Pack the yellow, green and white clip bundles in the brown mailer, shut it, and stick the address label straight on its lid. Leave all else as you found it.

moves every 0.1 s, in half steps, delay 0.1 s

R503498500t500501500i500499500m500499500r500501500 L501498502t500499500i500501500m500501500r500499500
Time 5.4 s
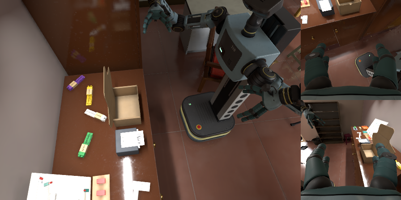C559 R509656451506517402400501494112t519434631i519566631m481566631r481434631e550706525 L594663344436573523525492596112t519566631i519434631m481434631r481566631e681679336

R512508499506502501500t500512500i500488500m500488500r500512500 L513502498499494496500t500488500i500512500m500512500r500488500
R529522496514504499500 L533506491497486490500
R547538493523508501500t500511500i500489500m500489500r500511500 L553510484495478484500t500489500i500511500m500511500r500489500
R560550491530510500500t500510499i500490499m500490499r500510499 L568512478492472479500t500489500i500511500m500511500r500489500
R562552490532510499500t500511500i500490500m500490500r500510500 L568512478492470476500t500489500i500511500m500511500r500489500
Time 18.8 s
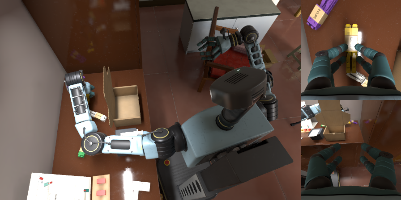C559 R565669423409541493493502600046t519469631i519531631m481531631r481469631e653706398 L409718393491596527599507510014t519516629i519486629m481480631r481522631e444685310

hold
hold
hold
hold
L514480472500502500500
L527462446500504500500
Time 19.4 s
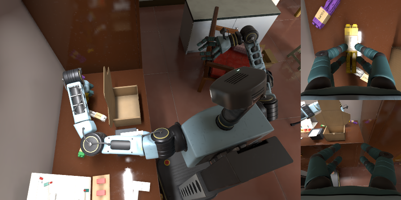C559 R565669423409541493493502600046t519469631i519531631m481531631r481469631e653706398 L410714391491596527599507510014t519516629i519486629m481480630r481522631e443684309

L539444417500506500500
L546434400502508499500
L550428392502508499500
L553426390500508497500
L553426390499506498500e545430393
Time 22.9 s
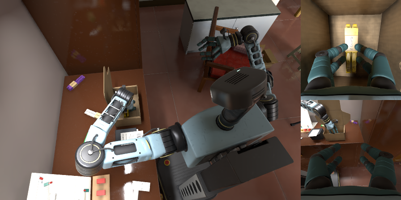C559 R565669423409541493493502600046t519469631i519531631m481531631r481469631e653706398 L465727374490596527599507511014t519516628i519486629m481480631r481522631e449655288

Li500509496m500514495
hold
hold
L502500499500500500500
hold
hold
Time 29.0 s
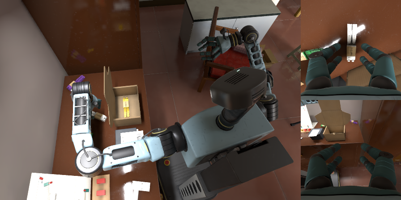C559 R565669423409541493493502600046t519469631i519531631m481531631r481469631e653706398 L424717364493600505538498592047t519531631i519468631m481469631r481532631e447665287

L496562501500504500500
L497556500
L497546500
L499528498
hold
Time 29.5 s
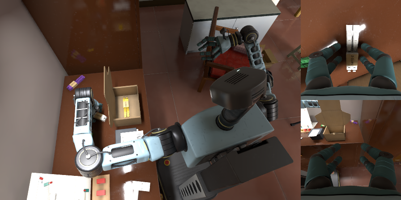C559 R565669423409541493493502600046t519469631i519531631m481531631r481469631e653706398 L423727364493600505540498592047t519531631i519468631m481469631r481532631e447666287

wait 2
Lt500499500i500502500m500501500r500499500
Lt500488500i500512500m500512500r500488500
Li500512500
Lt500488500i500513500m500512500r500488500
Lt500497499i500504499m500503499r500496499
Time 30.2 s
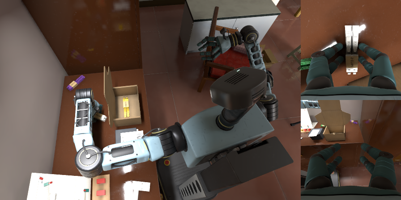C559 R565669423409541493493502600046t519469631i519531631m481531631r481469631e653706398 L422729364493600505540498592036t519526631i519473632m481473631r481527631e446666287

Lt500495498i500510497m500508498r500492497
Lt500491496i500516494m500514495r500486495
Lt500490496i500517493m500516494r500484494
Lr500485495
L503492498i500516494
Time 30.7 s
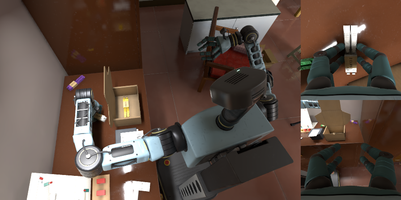C559 R565669423409541493493502600046t519469631i519531631m481531631r481469631e653706398 L422729364493600505540498592026t519520630i519479631m481479631r481521631e446666287

L503482498m500514495
L505462496
L506442495
L506430495
L508428494
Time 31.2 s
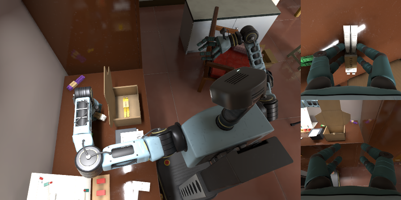C559 R565669423409541493493502600046t519469631i519531631m481531631r481469631e653706398 L423724364493600506540498592026t519520630i519479631m481479631r481521631e447665287

L506442495
hold
hold
hold
hold
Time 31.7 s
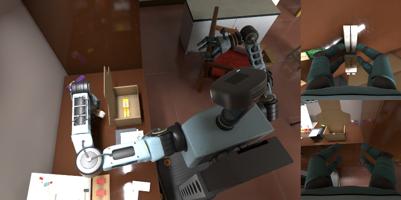C559 R565669423409541493493502600046t519469631i519531631m481531631r481469631e653706398 L424714363493600506540498592026t519520630i519479631m481479631r481521631e447664286

L507472475498508501500
L511444450497516500500
L517414425497524500500
L524400414497528500500
L532394408496532501500
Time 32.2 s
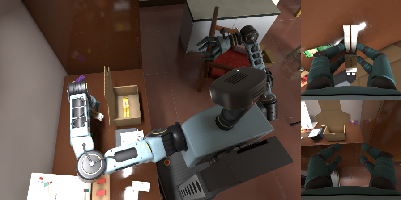C559 R565669423409541493493502600046t519469631i519531631m481531631r481469631e653706398 L425705356493600505548499588026t519520630i519479631m481479631r481521631e451657281

L539394407494532499500
L547396409493532500500
L555398413493532500500
L571404421494534502500e564470446
L589410432495534504500e566472452
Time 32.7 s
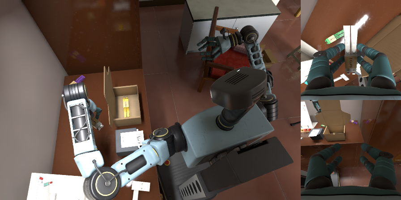C559 R565669423409541493493502600046t519469631i519531631m481531631r481469631e653706398 L434684337493600503567502574026t519520630i519479631m481479631r481521631e463649267

L610426450494534505500
L625442471494534505500
L632466498494536505500
L631490523495536506500
L610520553496536505500
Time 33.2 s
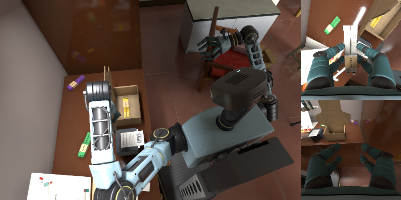C559 R565669423409541493493502600046t519469631i519531631m481531631r481469631e653706398 L457671330489599502583508555026t519520630i519479631m481479631r481521631e474645259

L585548579498538504500
L552570596500536500500
L525584606500534497500
L503590606502530496500e431496592
L492594607503528498500
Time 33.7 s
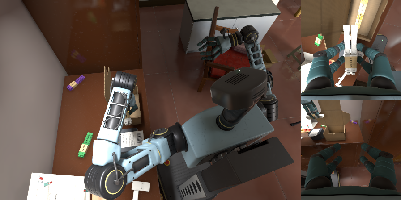C559 R565669423409541493493502600046t519469631i519531631m481531631r481469631e653706398 L470682348486599503594512533026t519520630i519479631m481479631r481521631e467639270

L487596604505526496500
L484600601505526496500
L483606592505524496500
L483612579504520499500
L486610552504514499500
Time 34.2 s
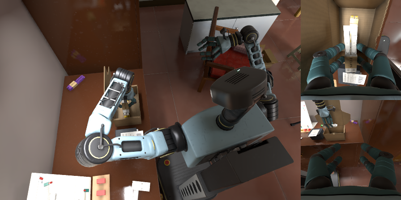C559 R565669423409541493494502600046t519469631i519531631m481531631r481469631e653706398 L467701367489599505598510517026t519520630i519479631m481479631r481521631e456639290

L492602526
L495582506
L499564498
L500538497
L502520499
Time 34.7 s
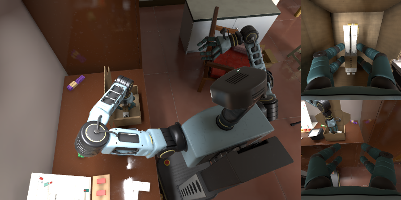C559 R565669423409541493493502600046t519469631i519531631m481531631r481469631e653706398 L465721374490599507599509511026t519520630i519479631m481479631r481521631e453642300

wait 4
Lt500496499i500508498m500508498r500492498
Lt500501500i500501500m500501500r500501500
Lt500502500i500498500m500498500r500502500
Lt500504500i500496500m500496500r500504500
Lt500509500i500491500m500491500r500508500
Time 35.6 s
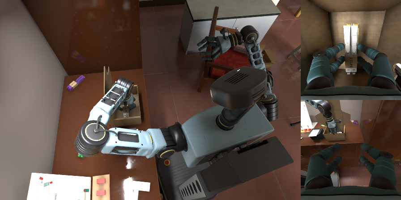C559 R565669423409541493493502600046t519469631i519531631m481531631r481469631e653706398 L465723374490599508599509511029t519522630i519478631m481478631r481523631e452642300

Li500491500m500491500r500508500
Li500494500r500506500
Lm500497500
Lt500501501
hold
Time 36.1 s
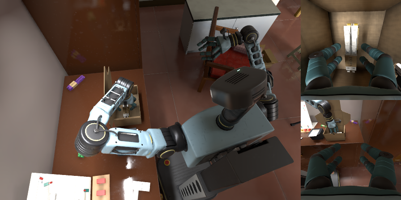C559 R565669423409541493493502600046t519469631i519531631m481531631r481469631e653706398 L465723374490599508599509511046t519531630i519469631m481469631r481531631e452642300

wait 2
L503480498
L506448498
L512414496
L517390490
L522382472501504502500
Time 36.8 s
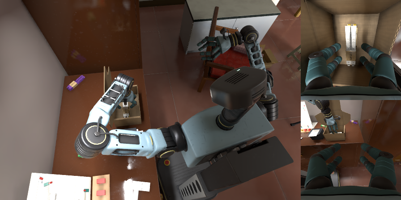C559 R565669423409541493493502600046t519469631i519531631m481531631r481469631e653706398 L466714374490599508599509511046t519532631i519469631m481469631r481531631e453641298

L523386446501508502500
L521396420501510502500e513520416
L518406403501512502500e513536406
L514414393501514502500e518546403
L506420386501516502500e527550401
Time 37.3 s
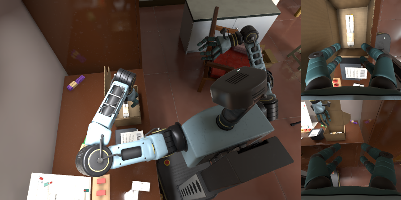C559 R565669423409541493493502600046t519469631i519531631m481531631r481469631e653706398 L470692361489599511599510505046t519532631i519469631m481469631r481531631e456643284

L496428382502516503500e541552396
L482436380504516502500e555552393
L464452380506516501500e578550386
L446468381507518500500e591550394
L427490390507518500500
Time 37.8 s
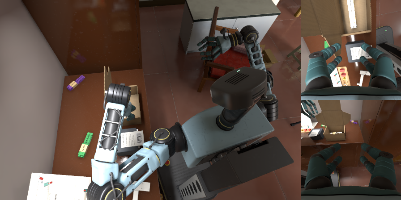C559 R565669423409541493493502600046t519469631i519531631m481531631r481469631e653706398 L468679340489598516599512495046t519532631i519469631m481469631r481531631e466654261

L413516405506518498500
L402542423505516496500
L396562442504514495500
L394574456504512495500
L392580467504512495500
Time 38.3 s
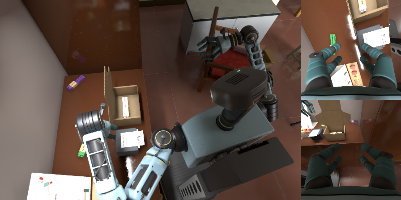C559 R565669423409541493493502600046t519469631i519531631m481531631r481469631e653706398 L448684321495597523598509482046t519532631i519469631m481469631r481531631e479666247

L394582476502512496500
L392584485503512498500
L393586492503510498500
L396588497503508498500
L410588502502506496500
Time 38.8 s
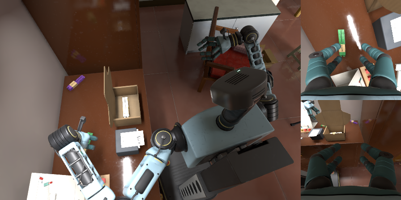C559 R565669423409541493493502600046t519469631i519531631m481531631r481469631e653706398 L428699318502596526597505475046t519531631i519469631m481469631r481531631e475670249

L432584505502506499500e463514527
L458566506500504500500e474512519
L480538503e487508509
Le495502504
hold
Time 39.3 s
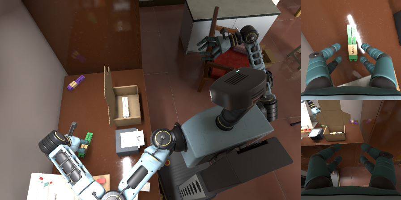C559 R565669423409541493493502600046t519469631i519531631m481531631r481469631e653706398 L414715319506596527596503471046t519531631i519469631m481469631r481531631e468672254

hold
L502500499
hold
L503506498500496500500
L504514499500494500500
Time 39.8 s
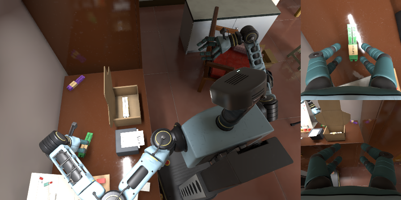C559 R565669423409541493493502600046t519469631i519531631m481531631r481469631e653706398 L414715319505596527596503471046t519531631i519469631m481469631r481531631e468672254

L504524502500490500500
L502532503501490502500
L504536505500490500500
L504538505500492500500
L505538506
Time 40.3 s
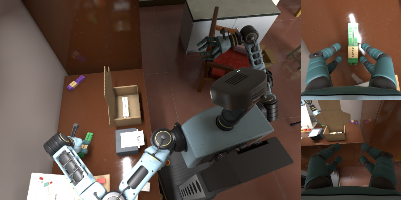C559 R565669423409541493493502600046t519469631i519531631m481531631r481469631e653706398 L414721319503596527597503477046t519531631i519469631m481469631r481531631e469672253

L503536508
L503528508
L504522505
hold
hold
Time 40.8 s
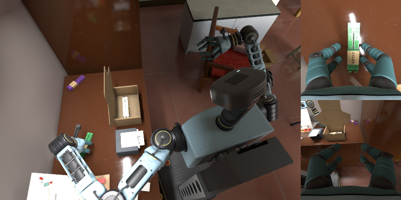C559 R565669423409541493493502600046t519469631i519531631m481531631r481469631e653706398 L415728321503596527598503479046t519531631i519469631m481469631r481531631e469673253

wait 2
Lt500488500i500512500m500512500r500488500
hold
Lt500487500i500512500m500512500r500488500
Li500505500m500505500r500495500
Lt500498500m500501500r500499500
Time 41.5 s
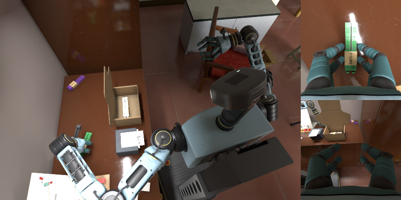C559 R565669423409541493493502600046t519469631i519531631m481531631r481469631e653706398 L415728321503596527598503479028t519522632i519478631m481477631r481523631e469673253

Lt500495498i500507498m500508498r500492498
Lt500491496i500513495m500515495r500486495
Lt500489495i500518493m500519493r500482493
L500494497i500514494m500519493r500482493
L501486494i500512496m500517494r500483494
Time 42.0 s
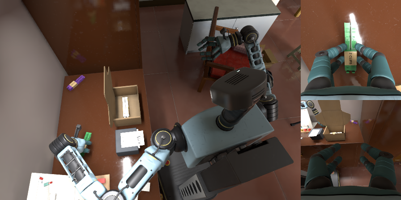C559 R565669423409541493493502600046t519469631i519531631m481531631r481469631e653706398 L415728321503596528598503479014t519514629i519485630m481479631r481521631e469673253

L500468490
L501446484
L500432480e506496495
L502430479e505498496
L501444482
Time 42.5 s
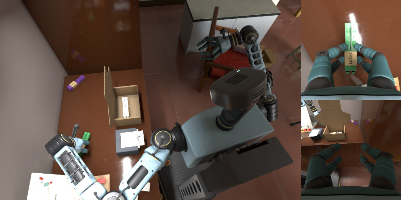C559 R565669423409541493493502600046t519469631i519531631m481531631r481469631e653706398 L414721319503596527598503479014t519515629i519485630m481479631r481521631e470672253

L502466489
hold
hold
hold
L522470499503496500500
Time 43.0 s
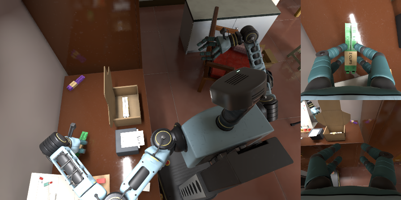C559 R565669423409541493493502600046t519469631i519531631m481531631r481469631e653706398 L414714317503596527598503479014t519515629i519485630m481479631r481521631e470672252

L543438501504494499500
L564408503504492499500
L576394506506490498500
L584388506506488498500e524492485
L586386506506488498500e519492489
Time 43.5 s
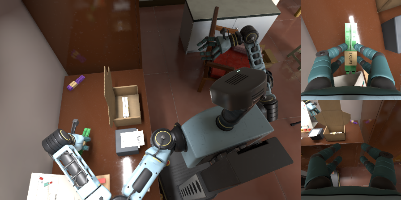C559 R565669422409541493493502600046t519469631i519531631m481531631r481469631e653706398 L423701318502595530599504483014t519515629i519485630m481479631r481521631e474670250

L589388507506490498500
L593392509506490498500
L600402521505490496500
L608418535500488497500
L613444554496488498500
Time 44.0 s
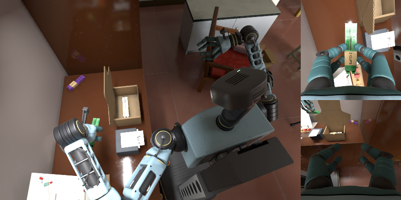C559 R565669423409541493493502600046t519469631i519531631m481531631r481469631e653706398 L439681319499594533599504491014t519515629i519485630m481479631r481521631e477667248

L615470570492488496500
L610498583489490495500
L601520595488490497500
L583544603490492497500
L563560607493492498500
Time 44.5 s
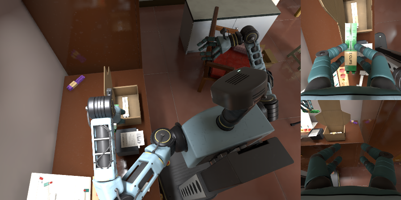C559 R565669423409541493493502600046t519469631i519531631m481531631r481469631e653706398 L463673335497596527600504500014t519515629i519485630m481479631r481521631e473657254

L539576608497492500500
L518586606501492502500
L501592603506492501500
L489596600507492502500
L482600595508492504500e442518584
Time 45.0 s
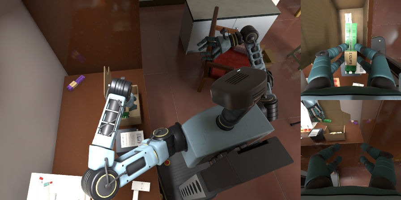C559 R565669423409541493493502600046t519469631i519531631m481531631r481469631e653706398 L470688357494597523600505506014t519515629i519485630m481479631r481521631e460649270

L479604587508494504500t500494498i500512494
L483602565508496504500
L487596539
L492580516
L496562505
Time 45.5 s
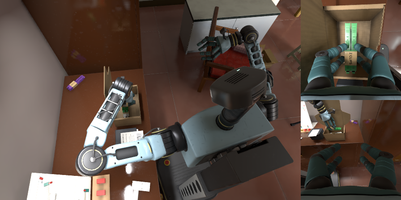C559 R565669423409541493493502600046t519469631i519531631m481531631r481469631e653706398 L466709373491596525599507511014t519515629i519485629m481479631r481521631e450654285

L500538500
hold
L502506499
hold
hold
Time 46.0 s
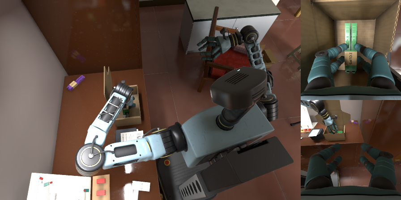C559 R565669423409541493493502600046t519469631i519531631m481531631r481469631e653706398 L466717374490596526599507511014t519515629i519485629m481479631r481521631e449655286

hold
Lt500497500i500506498m500508498r500492498
Lt500499500i500500501m500499500r500501500
Lt500502500i500498500m500498500r500502500
Lt500505500i500495500m500496500r500504500
Lt500513501i500488501m500490500r500509500
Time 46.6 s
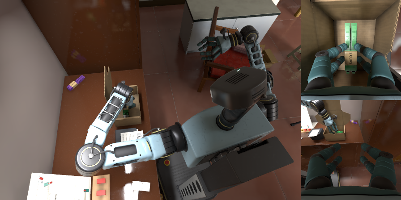C559 R565669423409541493493502600046t519469631i519531631m481531631r481469631e653706398 L466718374490596527599507511014t519515630i519485630m481477631r481523632e449655286

Lt500512501i500488501
Lt500510501i500490501m500495500r500505500
Lm500499500
hold
Li500498500
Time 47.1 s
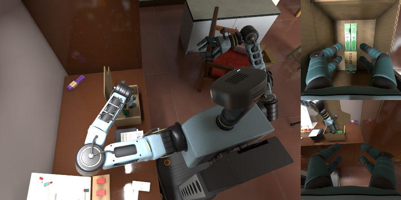C559 R565669423409541493493502600046t519469631i519531631m481531631r481469631e653706398 L466717374490596527599507511041t519529631i519472631m481469631r481530632e449655286

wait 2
L503482498t500501500
L506452498
L516420501503502500500
L530400508508506497500
L542400514514514495500
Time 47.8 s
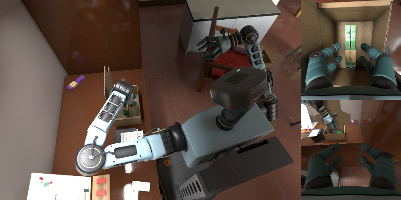C559 R565669423409541493493502600046t519469631i519531631m481531631r481469631e653706398 L466711374490596527599507511044t519530631i519470631m481469631r481530632e450655286

L550412521521524492500
L552428527525530490500
L554436533528534487500
L554448530528534484500
L555460524528534484500
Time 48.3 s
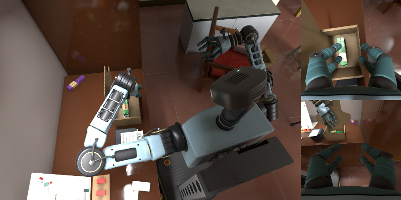C559 R565669423409541493493502600046t519469631i519531631m481531631r481469631e653706398 L475695378499592539600502498044t519530631i519470631m481469631r481530632e449657287

L554474513527530486500e494534492
L549490499526522488500e513502463
L537498490521514492500e522484449
Le517486463
hold
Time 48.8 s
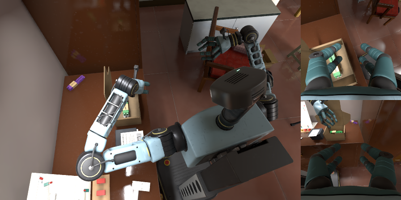C559 R565669423409541493493502600046t519469631i519531631m481531631r481469631e653706398 L487688382518582555597495476044t519530631i519470631m481469631r481530632e449661283

L502500496502500499500
hold
hold
hold
hold
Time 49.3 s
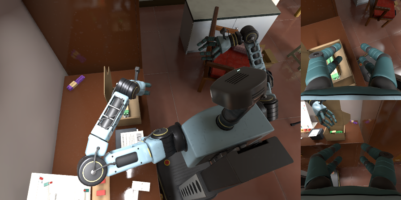C559 R565669423409541493493502600046t519469631i519531631m481531631r481469631e653706398 L488688382519580557597495475044t519530631i519470631m481469631r481530632e451660280

hold
B500499502
B500498507
B500495514
B500492522
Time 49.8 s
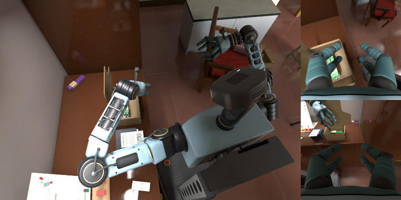C559 R564669423409541493493502600046t519469631i519531631m481531631r481469631e653706399 L487688381519580557597495476044t519530631i519470631m481469631r481530632e451660279

B500490530
B500488538
B501485544
B501483551
L503500500 B501481557
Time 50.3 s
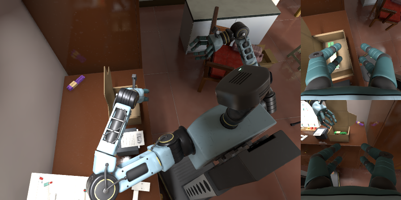C559 R556669423411541482481502598046t519469631i519531631m481531631r481469631e647706410 L485688372512580559599495487044t519530631i519470631m481469631r481530632e461660267

B501479562
B501477567
B501476572
B502474576
B502473579
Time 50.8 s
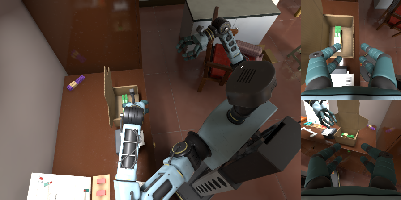C559 R538669420419541459455502589046t519469631i519531631m481531631r481469631e631706429 L483688352495580560599495514044t519530631i519470631m481469631r481530632e484660246

B502473581
B502472583
B502472584
B502472584
B502472583
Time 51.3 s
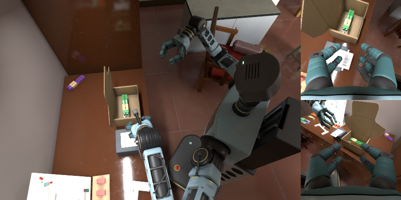C559 R519669411435541436430502571046t519469631i519531631m481531631r481469631e605706448 L487688329477580556590495544044t519530631i519470631m481469631r481530632e521660229

B502472582
B502473581
B502474578
B501475575
B501476571
